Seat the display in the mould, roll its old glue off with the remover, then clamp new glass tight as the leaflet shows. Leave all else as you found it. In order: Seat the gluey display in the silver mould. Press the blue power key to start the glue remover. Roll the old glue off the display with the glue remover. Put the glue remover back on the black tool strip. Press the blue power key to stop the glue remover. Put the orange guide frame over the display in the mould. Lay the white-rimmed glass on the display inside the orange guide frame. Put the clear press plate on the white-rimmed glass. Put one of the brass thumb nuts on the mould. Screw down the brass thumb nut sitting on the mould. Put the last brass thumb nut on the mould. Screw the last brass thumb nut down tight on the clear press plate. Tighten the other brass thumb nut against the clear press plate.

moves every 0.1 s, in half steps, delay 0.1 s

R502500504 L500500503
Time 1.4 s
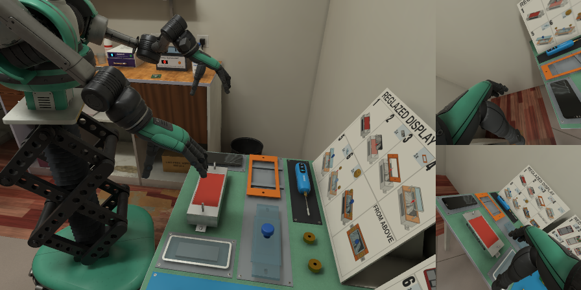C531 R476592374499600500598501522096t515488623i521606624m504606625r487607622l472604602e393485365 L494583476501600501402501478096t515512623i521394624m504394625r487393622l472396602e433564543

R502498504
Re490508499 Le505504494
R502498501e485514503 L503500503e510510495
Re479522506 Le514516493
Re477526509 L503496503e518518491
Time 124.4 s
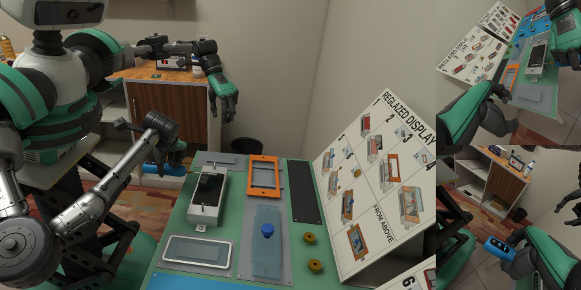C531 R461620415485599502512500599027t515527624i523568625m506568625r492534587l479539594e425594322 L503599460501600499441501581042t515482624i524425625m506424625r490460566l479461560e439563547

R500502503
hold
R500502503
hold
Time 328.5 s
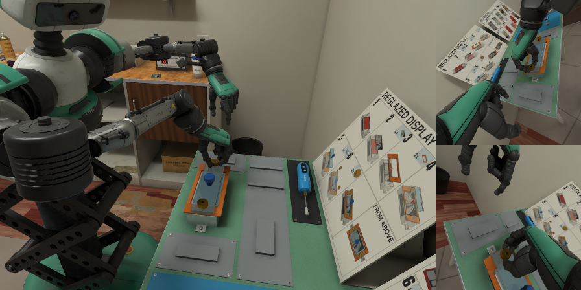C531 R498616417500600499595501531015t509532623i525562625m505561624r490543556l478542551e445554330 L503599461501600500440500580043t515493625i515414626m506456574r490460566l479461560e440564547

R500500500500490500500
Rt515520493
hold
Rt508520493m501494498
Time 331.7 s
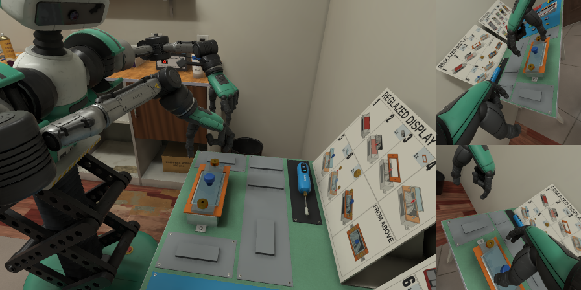C531 R492598402501600499593500537079t515500624i524594625m507594625r490540566l479540559e430550317 L503599461501600500440500580043t515493625i515414626m506456574r490460566l479461560e440564547

R458488399500496503500e397508436
R458490399500496503500
R457488396
R457490396499496502500
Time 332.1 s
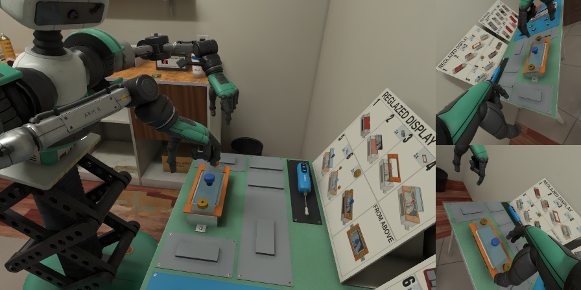C531 R483596382500600500592500539079t515500624i524594625m507594625r490540566l479540559e408553305 L503599461501600500440500580043t515493625i515414626m506456574r490460566l479461560e440564547

R457490396499496502500
R460490398
R461490401500498500500
R464490412499496502500
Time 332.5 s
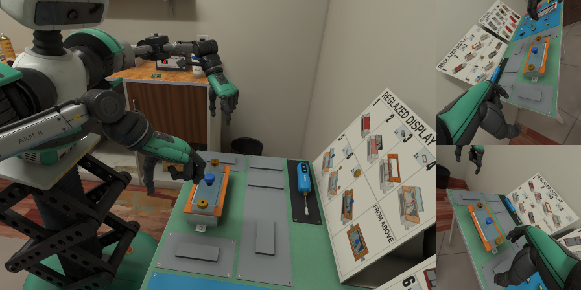C531 R475594361500600500591500541079t515500624i524594625m507594625r490540566l479540559e386558301 L503599461501600500440500580043t515493625i515414626m506456574r490460566l479461560e440564547

R470492427
R478494445
R485496461500498500500
R491498477
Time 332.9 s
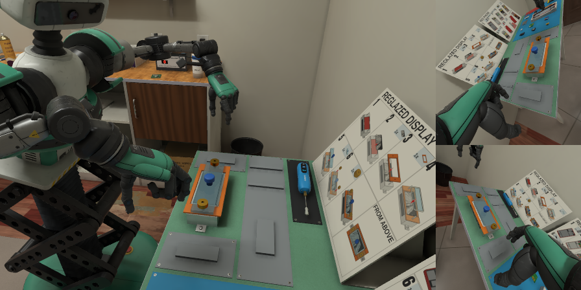C531 R470593349500600500590500543079t515500624i524594625m507594625r490540566l479540559e374560302 L503599461501600500440500580043t515493625i515414626m506456574r490460566l479461560e440564547

Re493508499
hold
hold
hold
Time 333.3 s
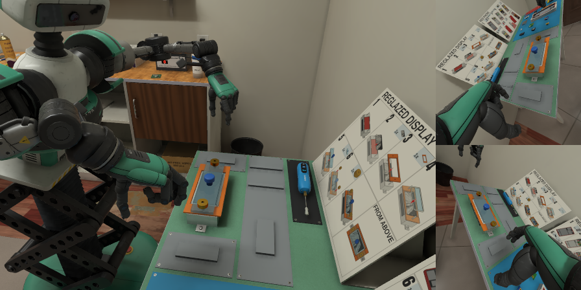C531 R469593348500600500590500543079t515500624i524594625m507594625r490540566l479540559e374561302 L503599461501600500440500580043t515493625i515414626m506456574r490460566l479461560e440564547

R499498502
hold
hold
hold
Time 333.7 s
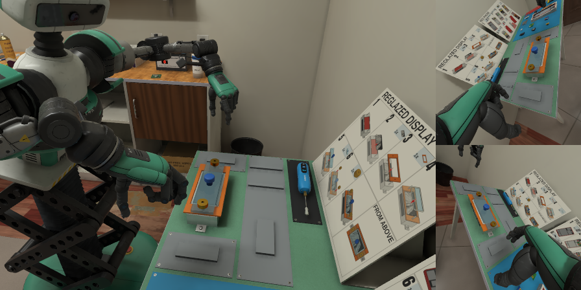C531 R469593348500600500590500543079t515500624i524594625m507594625r490540566l479540559e374561302 L503599461501600500440500580043t515493625i515414626m506456574r490460566l479461560e440564547

hold
hold
hold
hold
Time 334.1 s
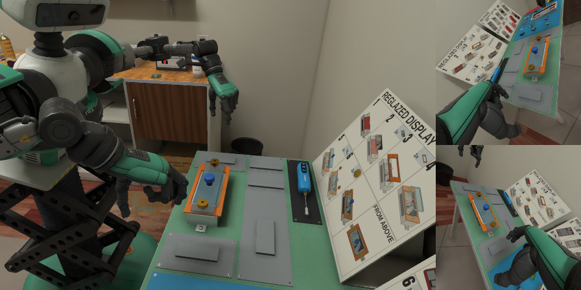C531 R469593348500600500590500543079t515500624i524594625m507594625r490540566l479540559e374561302 L503599461501600500440500580043t515493625i515414626m506456574r490460566l479461560e440564547

hold
hold
hold
hold
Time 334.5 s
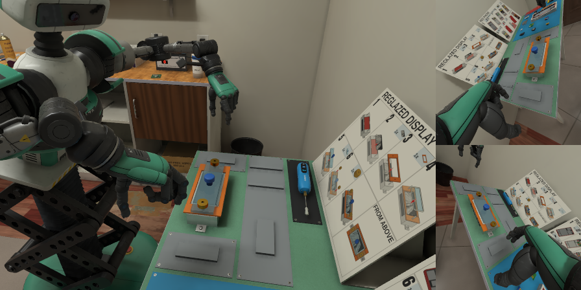C531 R469593348500600500590500543079t515500624i524594625m507594625r490540566l479540559e374561302 L503599461501600500440500580043t515493625i515414626m506456574r490460566l479461560e440564547

done
